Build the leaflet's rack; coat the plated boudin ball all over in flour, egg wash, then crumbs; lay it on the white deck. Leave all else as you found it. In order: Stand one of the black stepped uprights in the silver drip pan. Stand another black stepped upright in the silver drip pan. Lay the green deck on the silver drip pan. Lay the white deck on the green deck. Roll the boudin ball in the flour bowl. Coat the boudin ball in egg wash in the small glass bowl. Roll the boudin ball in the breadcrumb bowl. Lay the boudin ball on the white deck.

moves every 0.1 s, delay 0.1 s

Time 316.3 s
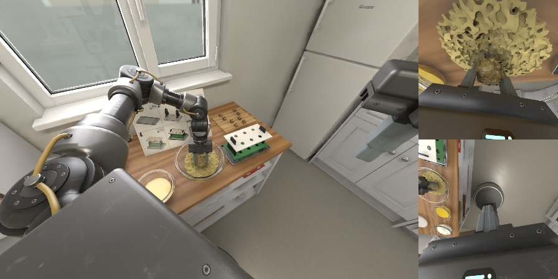C546 R561547290500600500582500443000e582466224 L488651357501593464600500501044e436553370 E534546

L522455512507503495500
L528453515510504494500
L535456518512504494500
L540459520514504494500e521469497
L544463521515503494500
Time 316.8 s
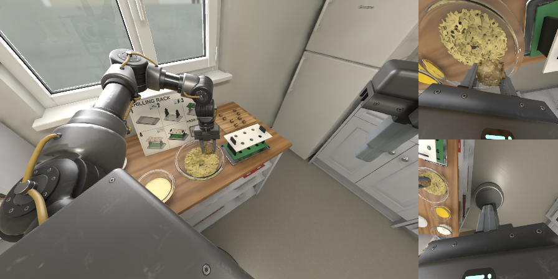C546 R561547290500600500582500443000e582466225 L500630364507597478600492495044e438541370 E534546

L546466522515503494500
L548471522516503495500
L550475524517503496500
L552484525518503498500
L553494526518504499500
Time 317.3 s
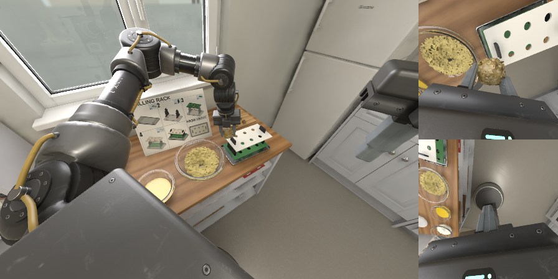C546 R561547290500600500582500443000e582466225 L526613376516598507598485486044e459528367 E534546

L551505525518505501500
L546513523517505502500e552506488
L536515518514504502500e543506488
L525512513510502501500
L512506508
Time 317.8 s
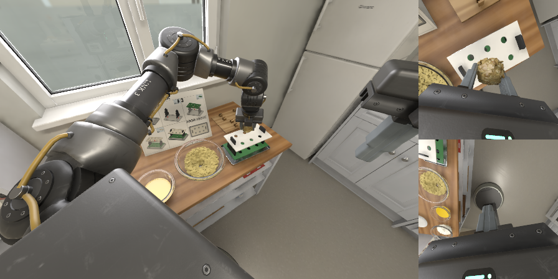C546 R561547290500600500582500443000e582466225 L547616386515594530597492476044e479529362 E534546

L503502503502501500500
L499500501
hold
hold
L502510505
